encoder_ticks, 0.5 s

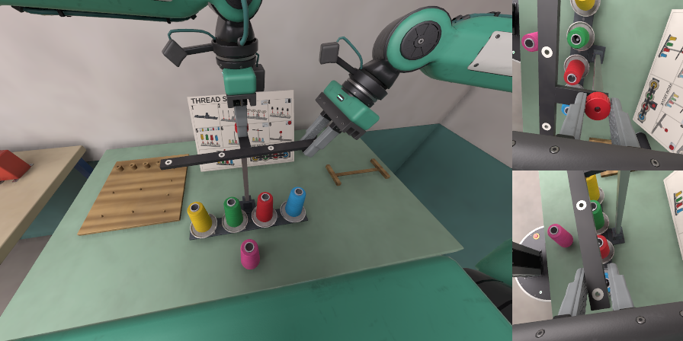R joints 136 63 -110 129 133 -66 -30, 399 -171 1080, 0 52 -85, 100 1 1, 24. L joints 131 14 -100 101 -52 84 -9, 453 -34 1110, 2 0 -100, 100 1 2, 27. Torso joints 529. Base. Camera 133 -14 1319, 66 -11 -74, -16 -99 0
3591,2768,791,3519,3557,1296,1709,24,3535,2212,907,3195,1451,3005,1951,27,529,0,0,2048

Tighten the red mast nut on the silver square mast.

3591,2769,790,3520,3556,1297,1710,24,3423,2220,1033,3192,1366,3105,1288,0,530,0,0,2048
